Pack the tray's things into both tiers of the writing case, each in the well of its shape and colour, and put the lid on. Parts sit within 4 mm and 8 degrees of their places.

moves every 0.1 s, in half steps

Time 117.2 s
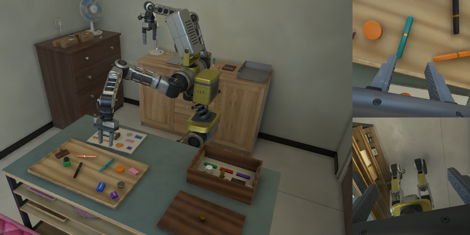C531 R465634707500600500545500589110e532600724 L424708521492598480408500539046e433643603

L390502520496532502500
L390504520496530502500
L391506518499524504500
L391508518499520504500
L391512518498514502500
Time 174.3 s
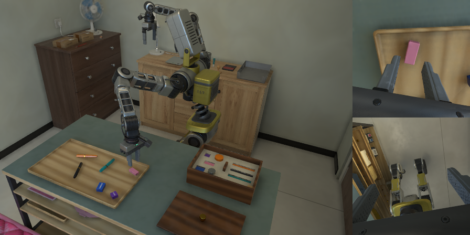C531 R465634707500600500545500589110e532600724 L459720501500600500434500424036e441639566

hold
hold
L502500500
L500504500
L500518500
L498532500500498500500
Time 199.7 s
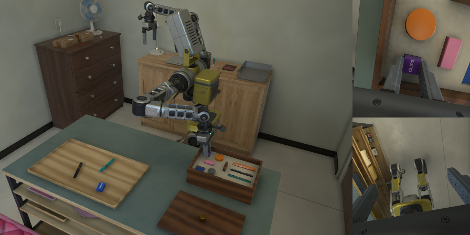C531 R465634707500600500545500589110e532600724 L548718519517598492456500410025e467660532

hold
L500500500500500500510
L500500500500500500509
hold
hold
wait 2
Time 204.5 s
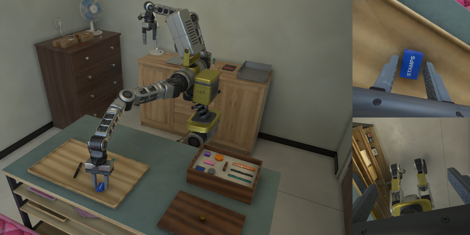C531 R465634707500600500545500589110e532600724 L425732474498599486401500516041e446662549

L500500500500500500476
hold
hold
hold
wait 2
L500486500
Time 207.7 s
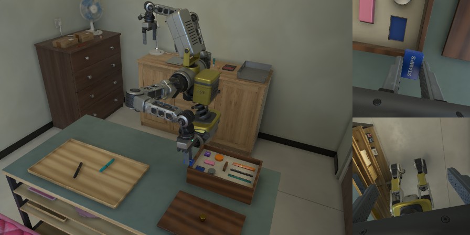C531 R465634707500600500545500589110e532600724 L523707491512599493453499412027e460655537

L574530513
L545532506
L519522504
hold
L500500500
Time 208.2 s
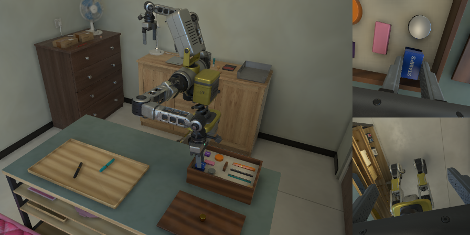C531 R465634707500600500545500589110e532600724 L537714494513599493456500410027e467659532

hold
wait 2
L500506500
L500512500
L500516500
L500514500
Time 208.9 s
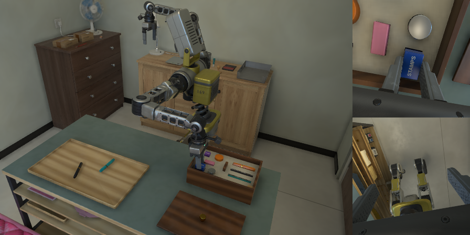C531 R465634707500600500545500589110e532600724 L537716494513599494456500410027e467659532

L500514500502500502500
L500512500
L500508500500500500500
hold
hold
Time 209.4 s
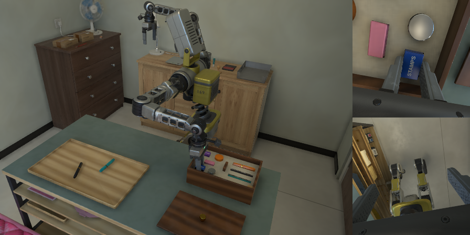C531 R465634707500600500545500589110e532600724 L537719494512599494456500410027e467660532

hold
L500500500500500500510
L500500500500500500509
hold
hold
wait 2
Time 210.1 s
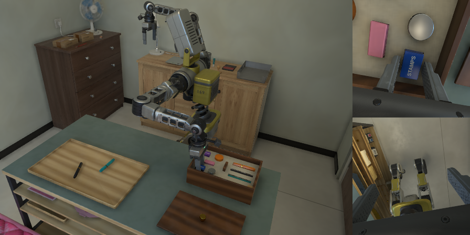C531 R465634707500600500545500589110e532600724 L537719494512599494456500410036e467660532

L500486500
L498474500
L480468501
L458468503
L428472505500504500500
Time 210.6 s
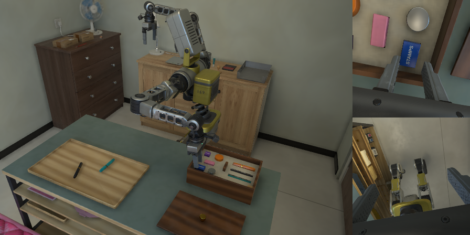C531 R465634707500600500545500589110e532600724 L532712494512599494456500410036e464657534

L406480506500510500500e440464552
L396486505500516500500
L394490506500522500497
L392494508500528500500
L392496508502530500500
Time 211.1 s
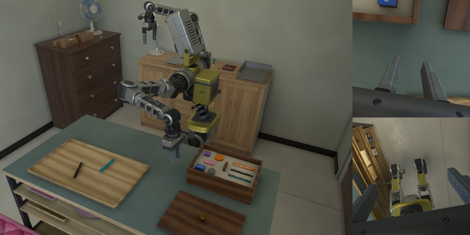C531 R465634707500600500545500589110e532600724 L505709495511599492442500419033e448648550

L394496506502532500500
L394498506500534502500
L394498506500534502500
L392498506500532500497
L392500506500532500500
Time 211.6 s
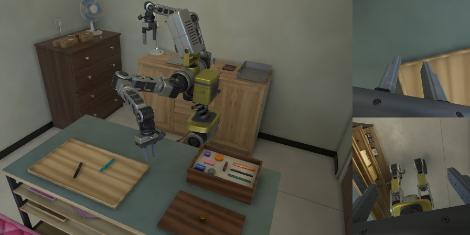C531 R465634707500600500545500589110e532600724 L476708497509599489420500440030e439644566

L392500508500534502500
L394500506500534502500
L394500506500534500500
L392502506500532500500
L392502508500532500500
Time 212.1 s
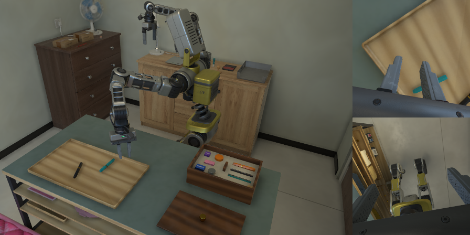C531 R465634707500600500545500589110e532600724 L447708498505599487405501468030e435644576

L394502508500534502500
L394504508500532502500
L392506508500530502500
L392510506500528500500
L394512506498522500500
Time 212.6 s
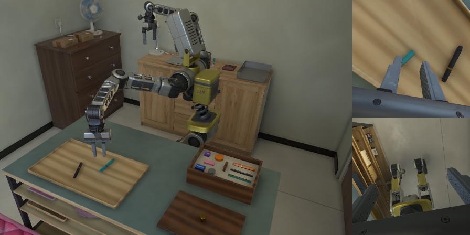C531 R465634707500600500545500589110e532600724 L418710500501599487400501496030e434647577

L396516505500514502500
L402524507500508502500
L410532506
L436538504
L464538501
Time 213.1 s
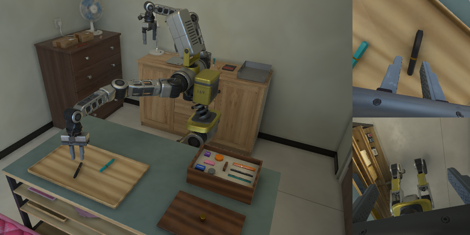C531 R465634707500600500545500589110e532600724 L394717502500599486400501504030e435658568

L484524498
hold
hold
hold
L502518500
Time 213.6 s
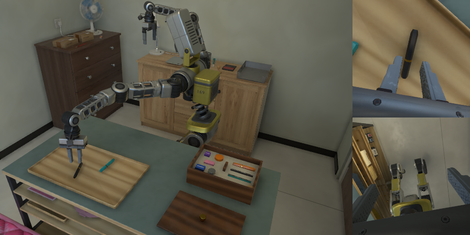C531 R465634707500600500545500589110e532600724 L392720501499599486400500504030e436660566

L504536499
L504548499
L502548500
L502540500
L500526500
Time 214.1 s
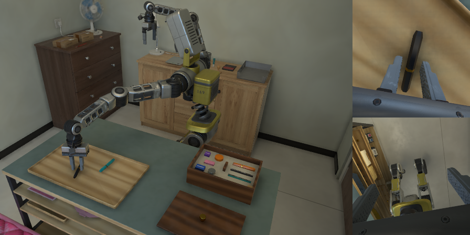C531 R465634707500600500545500589110e532600724 L392732501500599486400500504030e436666566

L500514500
L500504500
hold
L498498500500500500470
hold
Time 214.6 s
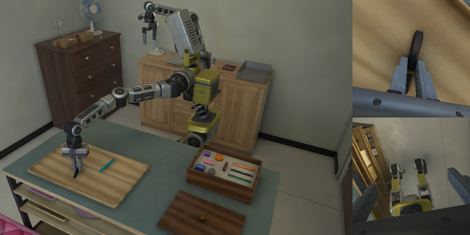C531 R465634707500600500545500589110e532600724 L392733501499599486400500504014e436667566

hold
L500508500
hold
hold
L500506500500500500517
hold
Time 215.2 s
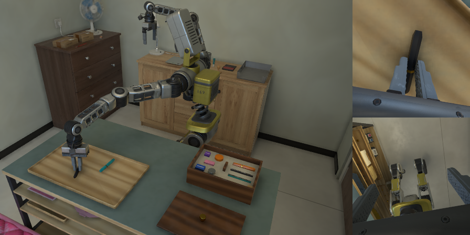C531 R465634707500600500545500589110e532600724 L392732501499599486400500504028e436667566

hold
hold
hold
hold
L500486500
L500470500
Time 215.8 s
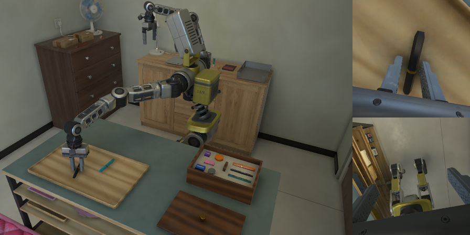C531 R465634707500600500545500589110e532600724 L392732501499599486400500504029e436666566

L502456500
L502450500
L500456500
L500468500
L500484500
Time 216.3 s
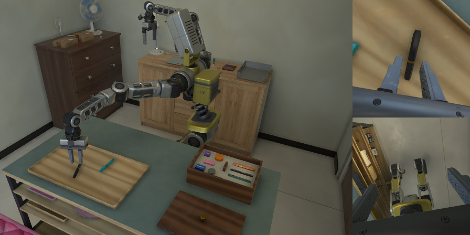C531 R465634707500600500545500589110e532600724 L392720501499599486400500504029e435660567

L500494500
hold
hold
L496518501500498500500
L494536501
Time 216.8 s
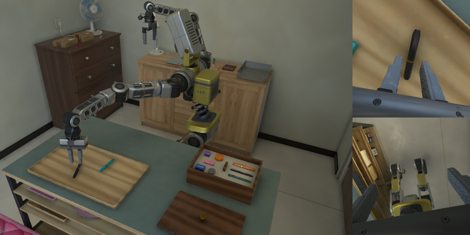C531 R465634707500600500545500589110e532600724 L392722502500599486400500503029e435660567

L496548499500498500500
L498550500500498500500
L500540500
L500528500
L500514500
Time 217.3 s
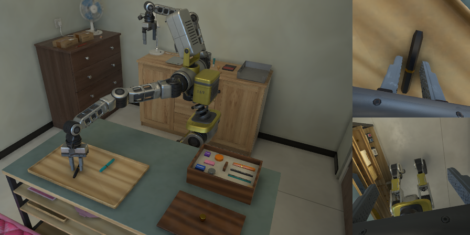C531 R465634707500600500545500589110e532600724 L392732501500599486400500502029e436667565

hold
L500500500
L500500500500500500471
L500500500
hold
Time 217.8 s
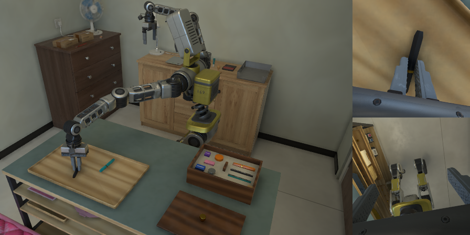C531 R465634707500600500545500589110e532600724 L392732502500599486400500502013e436667565

hold
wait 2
L500490500
L502472500
L508450499
L520436497
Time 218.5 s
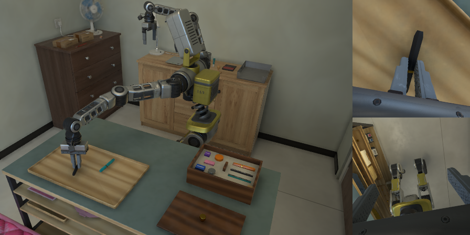C531 R465634707500600500545500589110e532600724 L392728501500599486400500502012e435663567

L544430496
L572432495500498500500
L592444492500496500500
L602458491500492500500
L608472490500488498500
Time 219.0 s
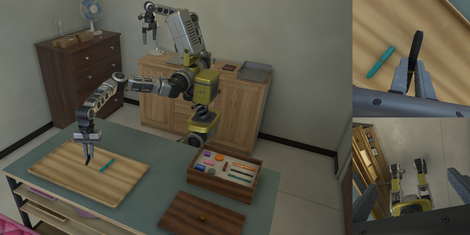C531 R465634707500600500545500589110e532600724 L412710500499599486400499499012e434649576

L610480492500484498500
L612486490500480498500
L612488490500478498500
L612492490502476500500
L612496492502476500500
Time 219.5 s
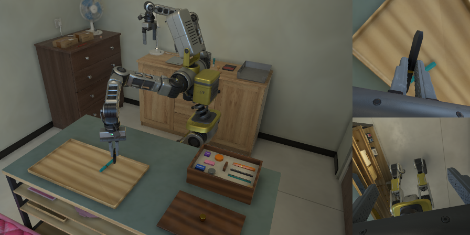C531 R465634707500600500545500589110e532600724 L439706498502599486401499483012e436643577

L612498492500476498500
L612500490500474498500
L612500490500474500500
L612500490500476500500
L612500490500476498500
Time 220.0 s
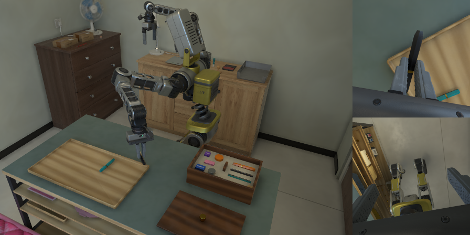C531 R465634707500600500545500589110e532600724 L472706496505599487409499459012e440641568

L612500492500474498500
L612500492500474500500
L612500490500476500500
L610500490500476500500
L610500492500474498500
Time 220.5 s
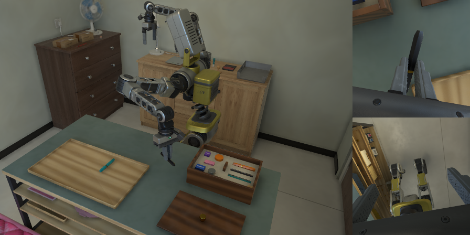C531 R465634707500600500545500589110e532600724 L502706493508599489421499439012e448643552

L612500490500474498500
L612500490500476500500
L612500492500476500500
L612500492500476500500
L610500490500476500500
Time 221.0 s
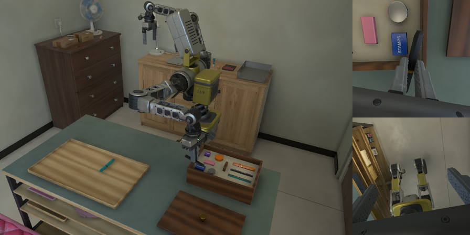C531 R465634707500600500545500589110e532600724 L529706492510599491436500423012e465656533

L610500490500476498500
L612500492498478498500
L614500491498480500500
L614502491500484500500
L612506492500488500500
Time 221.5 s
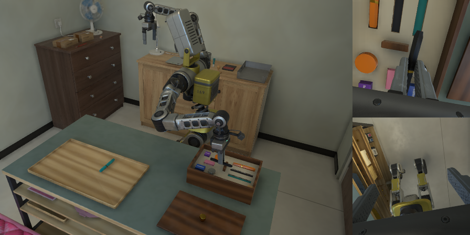C531 R465634707500600500545500589110e532600724 L562706489512599494454500411012e495675523

L606516492
L598524493498496498500
L570536493
L540540495
L516528498
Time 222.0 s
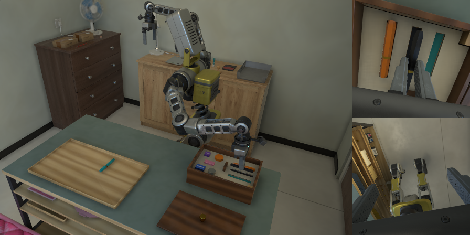C531 R465634707500600500545500589110e532600724 L584713488512599494457500410012e516679524

hold
hold
hold
L500506498
L500512500
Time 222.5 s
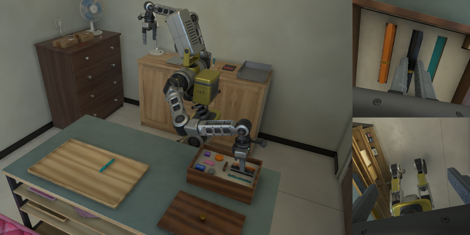C531 R465634707500600500545500589110e532600724 L584715487513599494457500410012e516679524

L500516500
L500514500
L500514500
L500512500
hold
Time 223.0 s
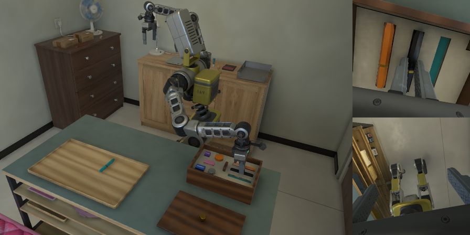C531 R465634707500600500545500589110e532600724 L584718488513599494457500410012e515680524

L500506500
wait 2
L500494500
L500484500
L500482500
L500492500
